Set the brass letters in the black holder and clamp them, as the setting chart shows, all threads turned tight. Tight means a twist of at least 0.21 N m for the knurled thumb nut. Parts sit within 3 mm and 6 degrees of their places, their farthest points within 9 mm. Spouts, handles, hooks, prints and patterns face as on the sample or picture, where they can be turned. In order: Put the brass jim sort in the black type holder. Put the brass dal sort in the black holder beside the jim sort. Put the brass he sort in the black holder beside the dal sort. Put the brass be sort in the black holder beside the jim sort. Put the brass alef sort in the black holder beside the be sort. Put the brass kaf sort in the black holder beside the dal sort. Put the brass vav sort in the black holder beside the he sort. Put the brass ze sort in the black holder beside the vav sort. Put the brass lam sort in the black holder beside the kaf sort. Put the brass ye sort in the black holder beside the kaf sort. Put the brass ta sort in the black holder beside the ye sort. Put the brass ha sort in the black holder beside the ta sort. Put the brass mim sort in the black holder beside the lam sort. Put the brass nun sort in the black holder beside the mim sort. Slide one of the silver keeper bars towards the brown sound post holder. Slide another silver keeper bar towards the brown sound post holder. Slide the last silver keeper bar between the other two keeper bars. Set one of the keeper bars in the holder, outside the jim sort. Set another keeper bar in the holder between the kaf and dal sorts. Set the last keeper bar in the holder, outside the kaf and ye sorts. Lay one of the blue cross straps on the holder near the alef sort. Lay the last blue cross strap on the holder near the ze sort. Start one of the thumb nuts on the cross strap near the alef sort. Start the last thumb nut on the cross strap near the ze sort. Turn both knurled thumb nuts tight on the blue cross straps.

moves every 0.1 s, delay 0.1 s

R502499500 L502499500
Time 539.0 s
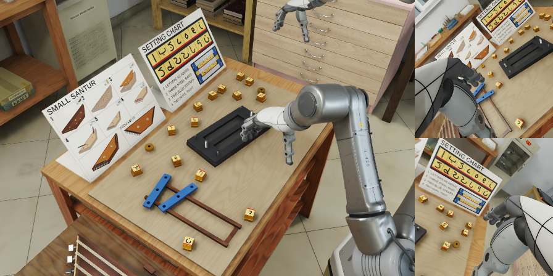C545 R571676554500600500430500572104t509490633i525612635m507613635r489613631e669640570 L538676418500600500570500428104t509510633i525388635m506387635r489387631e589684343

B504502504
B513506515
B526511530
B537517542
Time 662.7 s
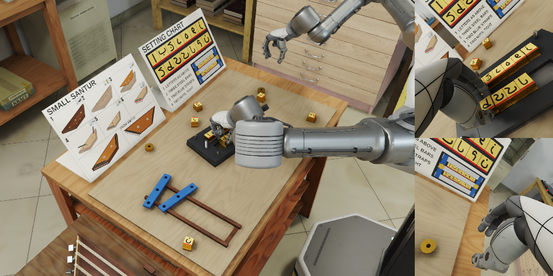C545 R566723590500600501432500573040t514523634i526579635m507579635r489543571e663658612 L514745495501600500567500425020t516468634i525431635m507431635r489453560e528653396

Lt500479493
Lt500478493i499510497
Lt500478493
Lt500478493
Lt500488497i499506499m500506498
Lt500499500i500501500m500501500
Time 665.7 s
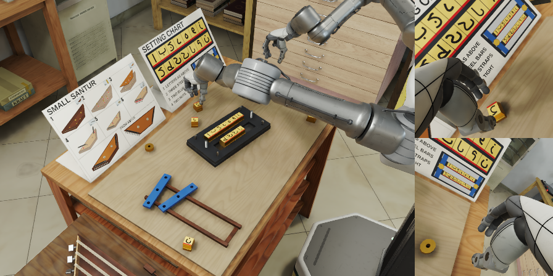C545 R567723590500600500432500573040t514523634i526579635m507579635r489543571e664658612 L490741549500600499552499415041t514478634i525421635m507421635r489457571e532653451

hold
hold
L500499497
hold
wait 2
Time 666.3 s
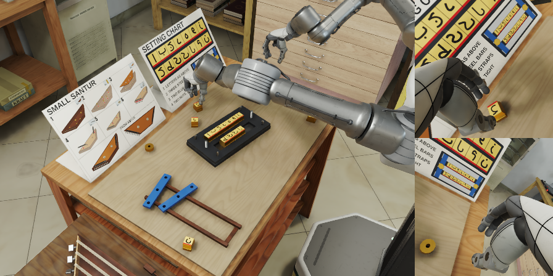C545 R567723590500600500432500573040t514523634i526579635m507579635r489543571e664658612 L490741548500600499552499415041t514478634i525421635m507421635r489457571e532653451

L501505498t500497500i500503500m500503500
L502511498501500500500t500497500i500501500m500502500e500509504
L502514498t501490498i500505499m500505498r500499498e500510505
L502514498t500499500i500502500m500502500r500499500
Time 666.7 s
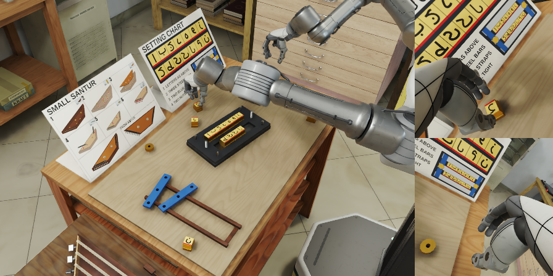C545 R567723590500600500432500573040t514523634i526579635m507579635r489543571e663658612 L490746548500600500552500415031t515472633i525424635m507425634r489456570e531655452

L501511498t500498500i500504500m500504500r500500501
L501508499t500500501i500503500m500503501
Lt500498501i500504500m500504500
L502501498t500497500i500504500m500504500
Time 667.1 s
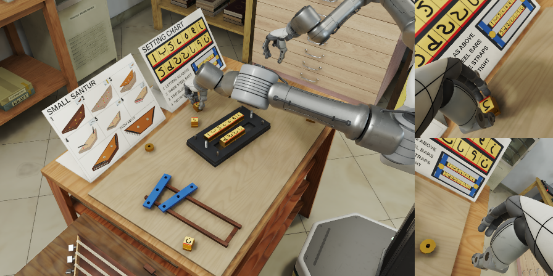C545 R567723590500600500432500573040t514523634i526579635m507579635r489543571e663658612 L490749548500600500552500415028t515472634i525428635m507428635r489457572e531658452

Lt501496500m500505500
L501499498t501496500i500504500m500505500
Lt500501500i500502500m500499500
Lt501492498i500503499m500503498r500500499
